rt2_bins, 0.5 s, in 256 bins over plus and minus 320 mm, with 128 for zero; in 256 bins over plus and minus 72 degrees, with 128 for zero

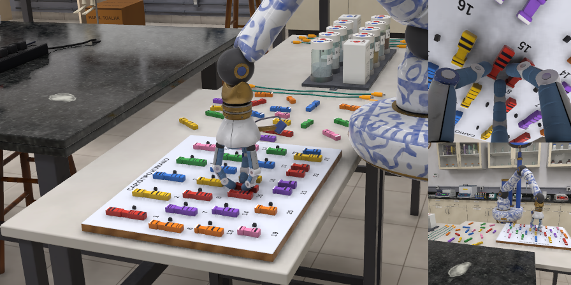R 391 357 891, 1 0 -100, -4 100 0, 21, tips 0 -21 147, 15 10 146, -14 9 146. Base. Camera -128 1631 1506, 38 -85 -35, -92 -39 -5

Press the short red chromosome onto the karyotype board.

0 128 126 133 128 128 100 244 128 132 128 125 126 129 131 126 129 128 128 128
